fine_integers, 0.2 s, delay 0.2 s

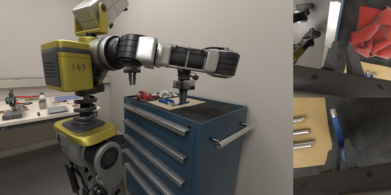R 412 -257 437, 0 1 -100, -24 -97 -1, 10. L 411 121 516, 0 0 -100, 95 -31 0, 16. Base. Camera -308 -557 614, 78 60 -20, 61 -79 0
41208,-25700,43697,-31141,3717,-21,950,41082,12083,51621,25410,18419,55,1648,0,0,0

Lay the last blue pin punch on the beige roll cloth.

42450,-23226,44578,-31369,-318,24,0,41075,12099,51621,25409,18421,55,1648,4,9,-6
